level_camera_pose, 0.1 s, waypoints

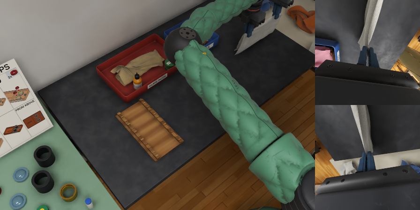R 544 965 1212, 6 99 -8, -62 10 78, 2. L 395 964 1092, 6 100 -8, 62 -10 -78, 8. Base. Camera 1091, 0 81 59, 100 0 0
R636741553506599492438510578002 L599741523506600492562490422008 B500500500

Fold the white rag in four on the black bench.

R636741553506600493438509578000 L599741523505600493562491422000 B500501500
